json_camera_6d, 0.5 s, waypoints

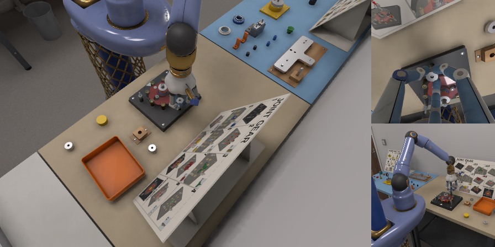R -19 -73 714, -4 48 88, -100 -8 0, 17, tips 0 -17 146, 13 -1 143, -12 16 146. Base. Camera 1517, 3 -47 -88
{"arm": {"position": [-0.019, -0.073, 0.714], "rotation": [-0.074, 0.873, -0.482, -0.997, -0.083, 0.002], "gripper": 0.017, "thumb": [0.000, -0.017, 0.146], "index": [0.013, -0.001, 0.143], "middle": [-0.012, 0.016, 0.146]}, "base": [0.000, 0.000, 0.000]}

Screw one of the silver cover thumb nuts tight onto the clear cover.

{"arm": {"position": [-0.021, -0.076, 0.714], "rotation": [-0.357, 0.813, -0.460, -0.933, -0.331, 0.138], "gripper": 0.001, "thumb": [0.001, 0.007, 0.132], "index": [-0.013, 0.004, 0.131], "middle": [0.006, -0.020, 0.123]}, "base": [0.000, 0.000, 0.000]}
